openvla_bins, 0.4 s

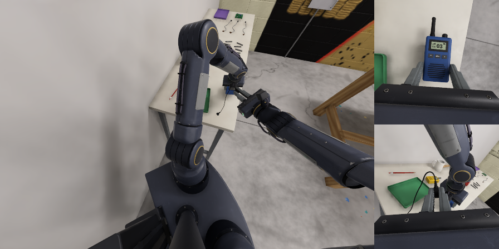R 226 -143 573, -37 -65 66, 77 -62 -17, 9. L 276 -230 815, 18 14 97, 97 14 -20, 55. Camera 660, 0 -50 -87

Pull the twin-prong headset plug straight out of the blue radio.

121 132 118 125 117 146 0 136 128 146 143 95 102 103
